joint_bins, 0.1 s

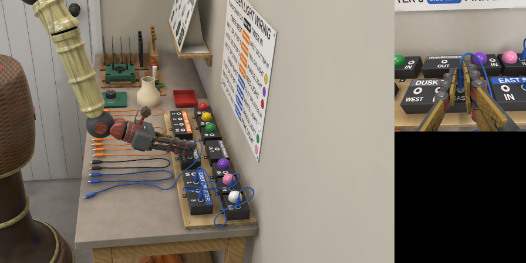R joints 46 28 70 62 139 55 13, 640 -421 87, 93 -19 -33, -20 -98 2, 11. Torso joints 293. Base. Camera 234 -1509 831, 32 80 -51, 94 -34 5

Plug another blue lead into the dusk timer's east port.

128 129 128 128 128 127 128 13 128 128 128 128
